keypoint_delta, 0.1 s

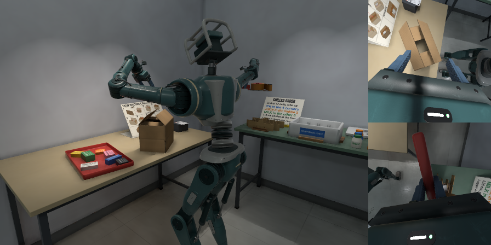R 522 150 1886, -24 96 16, 38 -6 92, 22. L -230 118 1427, 39 81 44, 75 0 -66, 90. Base. Camera 552, 0 24 97, 100 0 0

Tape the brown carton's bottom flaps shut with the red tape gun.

R499478499510499520494501480 L500480500 B500500500
